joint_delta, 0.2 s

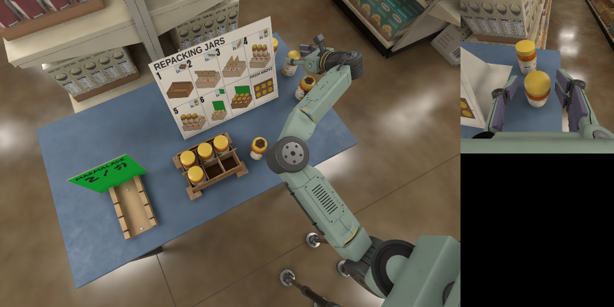R joints 5 101 89 87 133 80 -81, 793 -479 105, 79 -21 -57, -26 -97 0, 68. Torso joints 592. Base. Camera 563 184 823, 21 -25 -94, -76 -65 0

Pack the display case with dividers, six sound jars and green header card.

R502500500499500500500472 B500500500
